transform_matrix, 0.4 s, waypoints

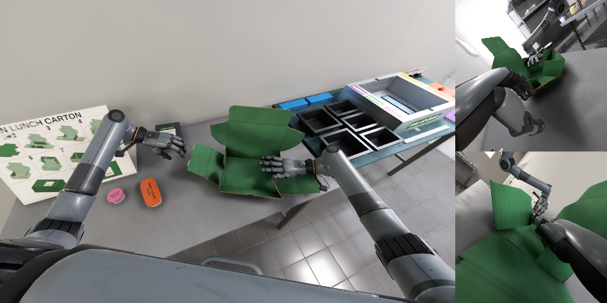R 515 -144 798, 2 57 -82, -4 82 57, 27, tips 58 103 74, 33 140 100, 6 153 101, -22 145 93. L 492 281 902, 5 -37 -93, -15 92 -37, 50, tips 17 -14 123, 27 -81 125, 6 -80 125, -16 -80 121. Base. Head 8 52. Camera 120 11 1446, 61 9 -79, 14 -99 0
right matrix: -0.999 -0.045 0.017 0.515 -0.027 0.819 0.574 -0.144 -0.039 0.573 -0.819 0.798; gripper: 0.027; thumb: 0.058 0.103 0.074; index: 0.033 0.140 0.100; middle: 0.006 0.153 0.101; ring: -0.022 0.145 0.093
left matrix: -0.988 -0.145 0.050 0.492 -0.154 0.918 -0.366 0.281 0.007 -0.369 -0.929 0.902; gripper: 0.050; thumb: 0.017 -0.014 0.123; index: 0.027 -0.081 0.125; middle: 0.006 -0.080 0.125; ring: -0.016 -0.080 0.121
base: 0.000 0.000 0.000
head: 0.141 0.909

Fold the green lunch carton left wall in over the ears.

right matrix: -1.000 -0.026 -0.017 0.514 -0.031 0.822 0.569 -0.142 -0.001 0.569 -0.822 0.788; index: 0.033 0.143 0.096; middle: 0.006 0.152 0.102; ring: -0.022 0.144 0.096
left matrix: -0.990 -0.137 0.039 0.494 -0.142 0.931 -0.338 0.280 0.010 -0.340 -0.940 0.911; index: 0.027 -0.080 0.125
